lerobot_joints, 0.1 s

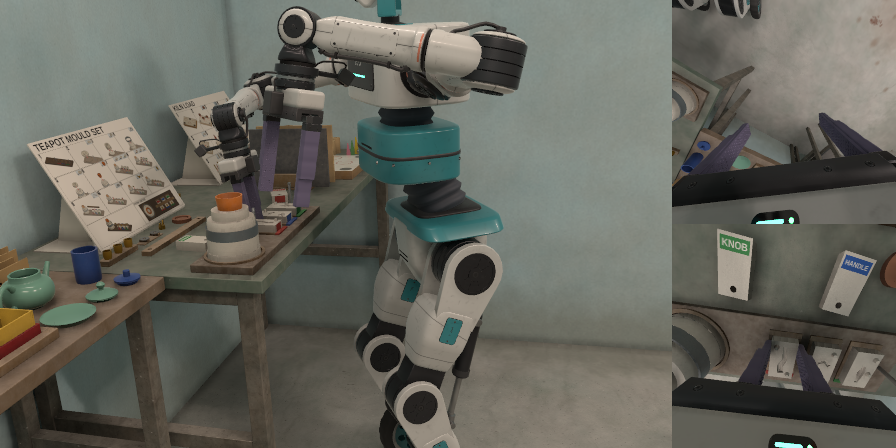R joints 75 32 -89 101 -94 84 99, 403 -92 40, -14 9 -99, -50 -86 0, 45. L joints 134 83 -119 116 -88 93 -134, 405 421 233, 20 6 -98, -26 97 0, 128. Torso joints 367. Base. Camera 571 1492 496, -22 -93 -29, -97 24 -6
{"right_j1.pos": 75.0, "right_j2.pos": 31.6, "right_j3.pos": -88.6, "right_j4.pos": 100.6, "right_j5.pos": -94.4, "right_j6.pos": 84.3, "right_j7.pos": 98.8, "right_grip.pos": 35, "left_j1.pos": 134.2, "left_j2.pos": 83.3, "left_j3.pos": -118.6, "left_j4.pos": 115.8, "left_j5.pos": -88.0, "left_j6.pos": 93.4, "left_j7.pos": -134.0, "left_grip.pos": 100, "t1.pos": 366.6, "forward.pos": 0.0, "left.pos": 0.0, "turn_left.pos": 0.0}

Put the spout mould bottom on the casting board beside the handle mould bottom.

{"right_j1.pos": 75.1, "right_j2.pos": 31.7, "right_j3.pos": -89.0, "right_j4.pos": 100.4, "right_j5.pos": -94.1, "right_j6.pos": 83.9, "right_j7.pos": 98.6, "right_grip.pos": 45, "left_j1.pos": 134.1, "left_j2.pos": 83.4, "left_j3.pos": -118.6, "left_j4.pos": 115.8, "left_j5.pos": -88.0, "left_j6.pos": 93.3, "left_j7.pos": -134.0, "left_grip.pos": 100, "t1.pos": 366.8, "forward.pos": 0.0, "left.pos": 0.1, "turn_left.pos": 0.0}
